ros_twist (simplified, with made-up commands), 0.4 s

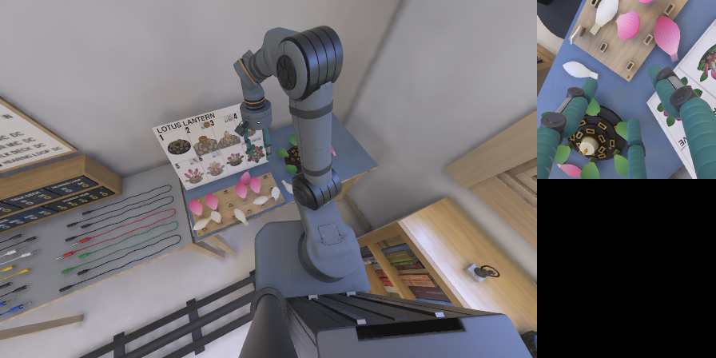R 448 160 184, -17 -6 -98, -9 99 -4, 68. Base. Head -4 61. Camera 5 164 758, 48 -3 -88, -7 -100 0

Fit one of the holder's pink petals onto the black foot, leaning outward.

twist: {linear: {x: -0.019, y: 0.106, z: -0.092}, angular: {x: -0.12, y: -0.13, z: -1.01}}
gripper: {position: 0.071}
cmd_vel: {linear: {x: 0.000, y: 0.000}, angular: {z: 0.000}}
head: {pan: 0.00, tilt: 0.00}
